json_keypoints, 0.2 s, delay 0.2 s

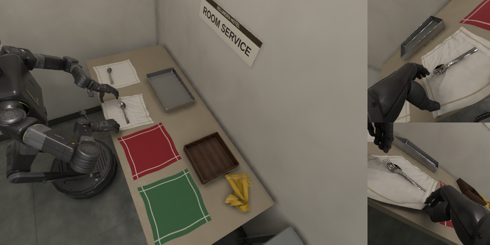R 369 -159 825, 25 8 -96, 97 -1 25, 0, tips 17 49 120, 23 59 126, 3 53 124, -13 51 122, -28 53 109. L 404 52 871, 1 0 -100, -100 0 -1, 81, tips 15 2 124, 21 -93 125, 4 -95 125, -12 -96 122, -28 -97 106. Base. Camera 403 -901 1875, 31 47 -82, 89 -45 8
{"right": {"points": [338.8, -169.2, 941.0, 359.6, -159.1, 822.8, 379.0, -159.3, 827.9], "thumb": [17.0, 48.7, 119.9], "index": [22.8, 58.9, 125.5], "middle": [3.3, 52.9, 123.8], "ring": [-12.5, 50.9, 121.6], "little": [-27.9, 52.7, 109.0]}, "left": {"points": [403.8, 51.9, 990.7, 353.8, 51.7, 870.5, 455.0, 51.5, 871.0], "thumb": [14.9, 1.7, 124.4], "index": [21.0, -93.5, 125.3], "middle": [4.3, -95.4, 125.1], "ring": [-12.5, -96.5, 121.7], "little": [-27.8, -96.6, 106.3]}, "base": [0.0, 0.0, 0.000]}

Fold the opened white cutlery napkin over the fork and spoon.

{"right": {"points": [338.8, -169.3, 941.0, 359.7, -159.3, 822.8, 379.0, -159.4, 827.9], "thumb": [18.4, 66.6, 110.1], "index": [19.9, 41.0, 118.2], "middle": [4.3, 47.9, 121.3], "ring": [-12.5, 51.3, 121.7]}, "left": {"points": [388.6, 68.8, 980.9, 346.1, 69.3, 861.0, 430.5, 69.2, 860.8], "thumb": [15.1, -9.4, 124.4], "index": [21.0, -85.8, 125.2], "middle": [4.3, -87.0, 125.1], "ring": [-12.4, -83.8, 121.7], "little": [-27.9, -88.1, 109.3]}, "base": [0.0, -0.1, 0.000]}
